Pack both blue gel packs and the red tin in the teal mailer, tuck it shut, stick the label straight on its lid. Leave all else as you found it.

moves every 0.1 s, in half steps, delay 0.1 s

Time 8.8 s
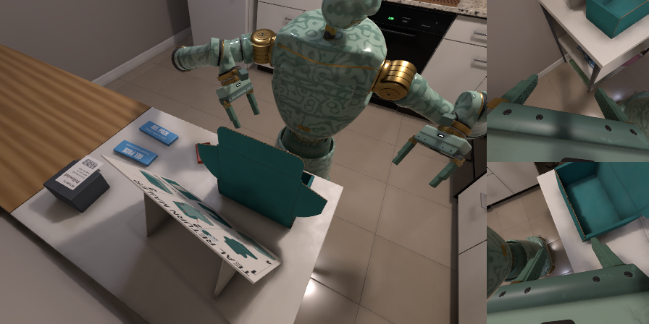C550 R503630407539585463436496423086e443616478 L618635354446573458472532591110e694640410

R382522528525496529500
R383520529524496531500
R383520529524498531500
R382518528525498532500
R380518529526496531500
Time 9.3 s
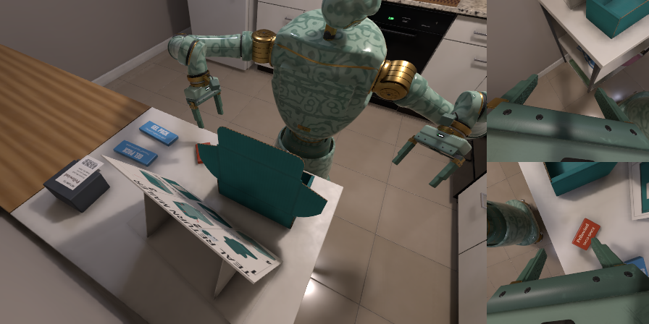C550 R472636413516597484439497420086e442608487 L618635354446573458472532591110e694640410

R382518530526496531500
R383518529524496531500
R382516528524496531500
R380514529525496532500
R384518527525496532500
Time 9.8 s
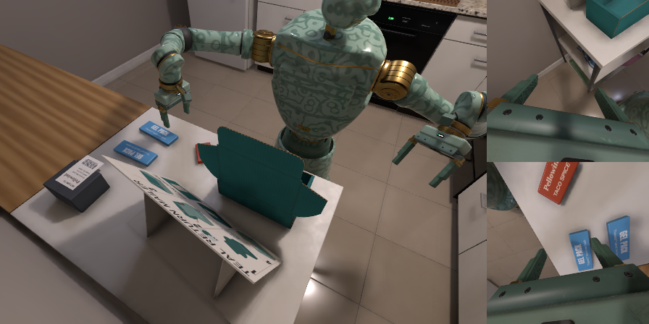C550 R441641419491599505443499418086e442601488 L618635354446573458472532591110e694640410

R393530527524496531500
R418530522519496524500
R458516512
R487502502
hold
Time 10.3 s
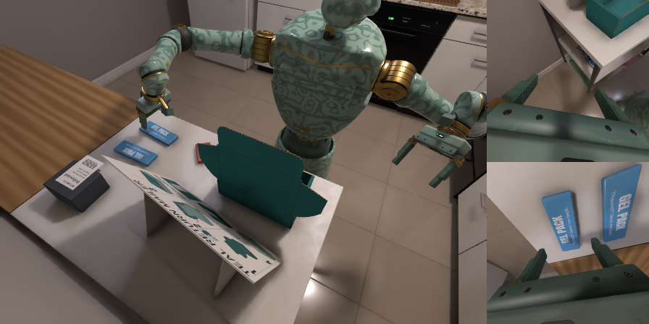C550 R421646424473594519445501416086e442600486 L618635354446573458472532591110e694640409

R500500500500500503500
hold
hold
R503542500
R504582501
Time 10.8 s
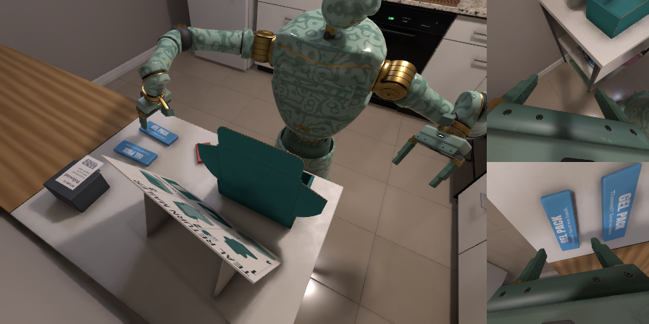C550 R420647424471594519445500416086e442600486 L618635354446573458472532591110e694640409

R502590504
R499568504
R499536504
hold
R500500500
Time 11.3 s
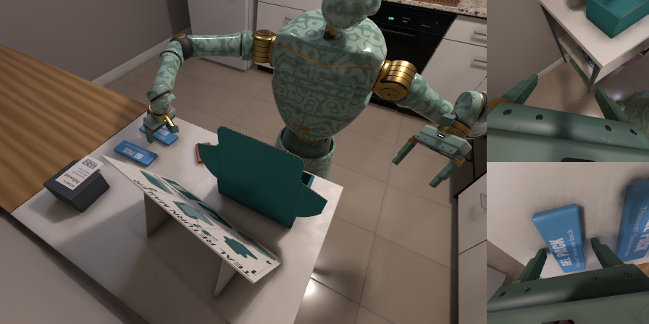C550 R420665424472594519445500417086e442608486 L618635354446573458472532591110e694640409

R500498500500500500460
R500498500500500500460
R500498500500500500460
R502500501500500500490
R502500501500500500490
R500500500500500500490
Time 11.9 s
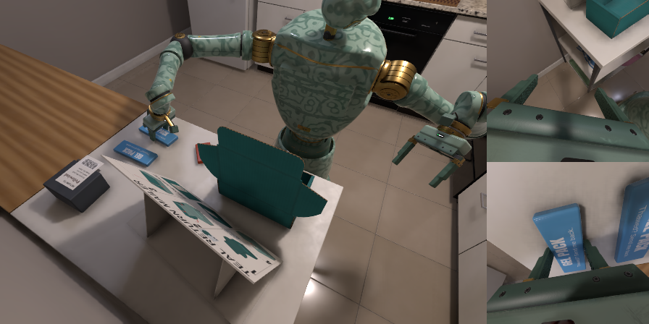C550 R420664424472594519445501417058e442608486 L618635354446573458472532591110e694640409

hold
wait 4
R518464489
R536432473
R562432458
R580452450500498500500e509464450
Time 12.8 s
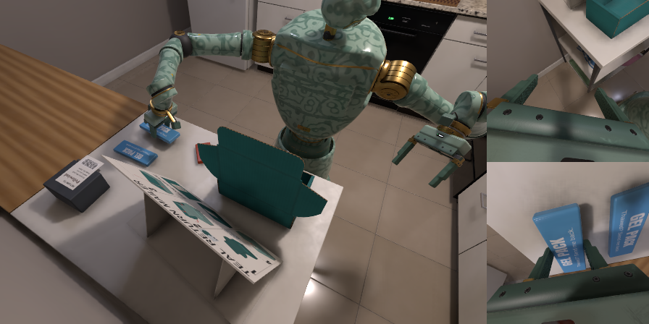C550 R426656421472594519445500417058e442605484 L618635354446573458472532591110e694640409

R587466445
R589468445
R591470446498498499500e519470438
R589470445e525468434
R588470446
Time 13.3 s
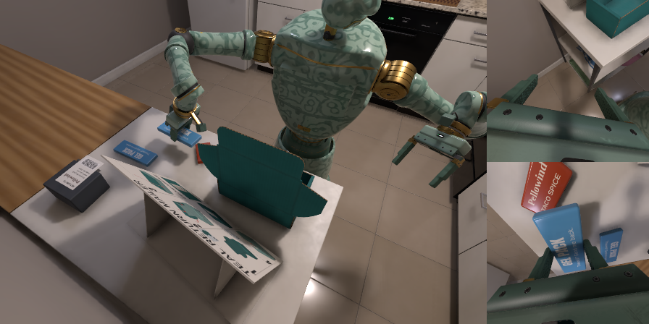C550 R449647407471594519446500416058e446597469 L618635354446573458472532591110e694640409

R589470445500498500500
R589470445
R591470446498498499500
R591474446e550476432
R589480445497498500500
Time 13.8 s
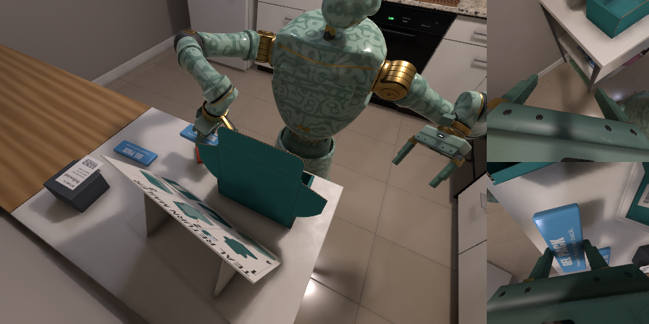C550 R474640393472594518448501415058e456590450 L618635354446573458472532591110e694640409

R589486445499498502500
R592490445
R592492445498498499500
R591494443497496500500
R591494443
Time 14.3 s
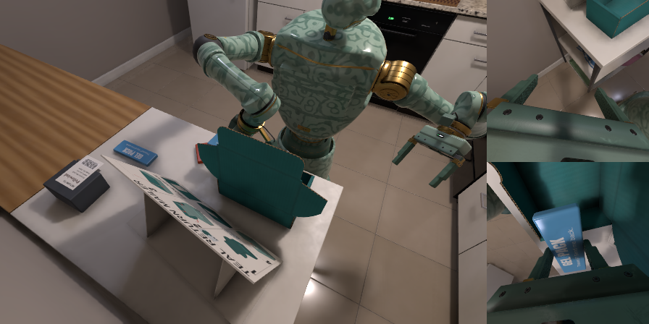C550 R498637378471594518449501414058e474586432 L618635354446573458472532591110e694640409

R592496445
R591502446e594516452
R583510450497496500500
R550510469
R516504490
